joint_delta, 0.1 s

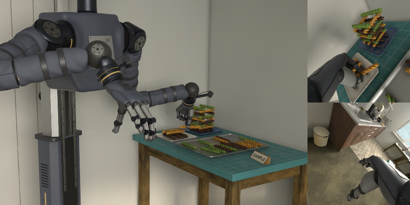R joints 37 69 -36 125 -129 76 -133, 490 -307 283, 0 0 -100, 100 0 0, 96, tips 15 -12 123, 21 106 124, 4 106 125, -13 107 122, -28 104 102. L joints -24 20 59 97 -6 -96 82, 81 680 70, 1 1 -100, 74 -68 0, 3, tips 15 -34 124, 16 -58 125, 7 -45 63, -10 -42 56, -22 -41 51. Torso joints 790. Base. Camera 1151 -1181 541, -56 81 -16, 82 57 0

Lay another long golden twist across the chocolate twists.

R500499500500500500500500 L518470527506461436562497t501490497i502510497m500501500r500499499l501500500 B500500500
